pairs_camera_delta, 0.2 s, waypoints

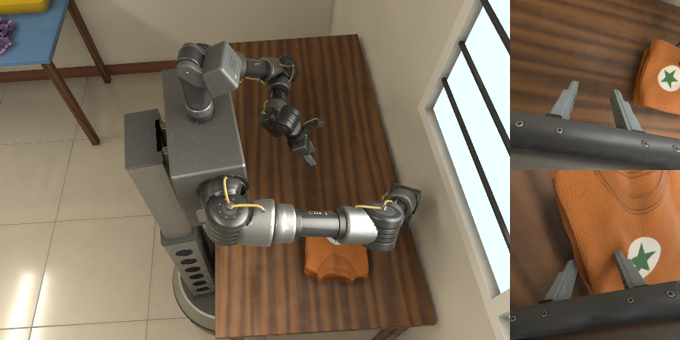R 368 248 1441, -37 51 77, -93 -22 -30, 58. L 204 -51 1486, 48 53 70, -4 81 -59, 50. Base. Camera 1427, -4 -53 -85

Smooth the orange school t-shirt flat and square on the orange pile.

R: position x=-6 y=+0 z=-1 rotation rx=+0.0 ry=+2.1 rz=-1.3 | L: position x=+0 y=+0 z=+0 | base forward=+0 left=+0 turn_left=+0.0
